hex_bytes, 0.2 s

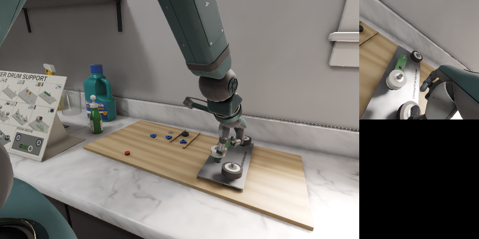R 149 265 483, -1 100 1, 72 0 69, 21, tips 16 22 106, 17 72 107, 6 44 74. Base. Camera 362, 1 34 94, 100 -3 0

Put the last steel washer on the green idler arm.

9D587D7F27ED83C773C8A800800800800800800800800800800800800
